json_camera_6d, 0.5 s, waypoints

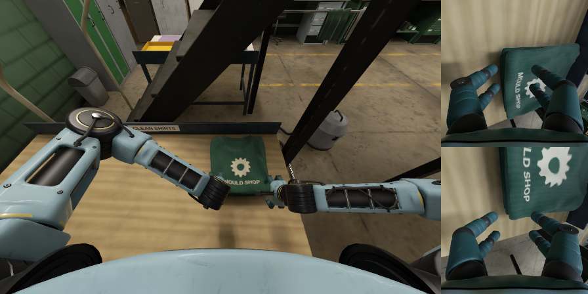R 205 177 594, 0 21 98, -1 -98 21, 52, tips 19 -34 131, 19 34 131, -19 34 131, -19 -34 131. L -17 163 597, -1 21 98, -1 -98 21, 53, tips 18 34 131, 19 -35 131, -19 -35 131, -19 35 131. Base. Head 0 54. Camera 749, 0 -58 -81
{"right": {"position": [0.205, 0.177, 0.594], "rotation": [-1.000, 0.009, -0.006, -0.010, -0.977, 0.212], "gripper": 0.052, "thumb": [0.019, -0.034, 0.131], "index": [0.019, 0.034, 0.131], "middle": [-0.019, 0.034, 0.131], "ring": [-0.019, -0.034, 0.131]}, "left": {"position": [-0.017, 0.163, 0.597], "rotation": [-1.000, 0.009, -0.010, -0.011, -0.978, 0.208], "gripper": 0.053, "thumb": [0.018, 0.034, 0.131], "index": [0.019, -0.035, 0.131], "middle": [-0.019, -0.035, 0.131], "ring": [-0.019, 0.035, 0.131]}, "base": [0.000, 0.000, 0.000], "head": [0.000, 0.949]}

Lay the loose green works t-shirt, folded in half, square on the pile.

{"right": {"position": [0.219, 0.164, 0.559], "rotation": [-1.000, 0.010, -0.007, -0.012, -0.903, 0.430], "gripper": 0.052, "thumb": [0.019, -0.034, 0.131], "index": [0.019, 0.034, 0.131], "middle": [-0.019, 0.034, 0.131], "ring": [-0.019, -0.034, 0.131]}, "left": {"position": [-0.032, 0.151, 0.565], "rotation": [-1.000, 0.010, -0.007, -0.012, -0.903, 0.430], "gripper": 0.052, "thumb": [0.019, 0.034, 0.131], "index": [0.019, -0.034, 0.131], "middle": [-0.019, -0.035, 0.131], "ring": [-0.019, 0.034, 0.131]}, "base": [0.000, 0.000, 0.000], "head": [-0.002, 0.948]}
